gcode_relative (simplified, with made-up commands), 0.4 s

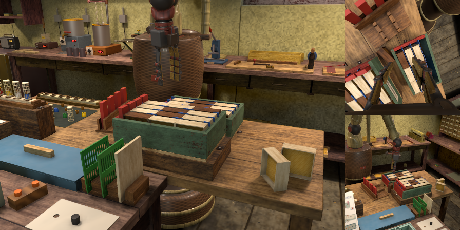R 533 157 943, -12 2 -99, -85 51 11, 62. Base. Camera 1604 481 1211, -90 -26 -35, -27 96 -2

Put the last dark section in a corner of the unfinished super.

G91 G1 X17.0 Y-10.9 Z-17.1 A-1.2 B-1.8 C-13.3 S93.9
